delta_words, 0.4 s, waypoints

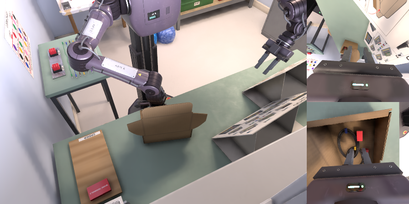R -21 863 578, 6 100 0, -8 0 100, 25. L 447 656 701, -52 81 -29, 50 1 -87, 36. Base. Camera 1764, -5 78 63, 100 6 0

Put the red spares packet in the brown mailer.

R left 55 up 64 near 4 tipaway 0 L away 1 B500500500
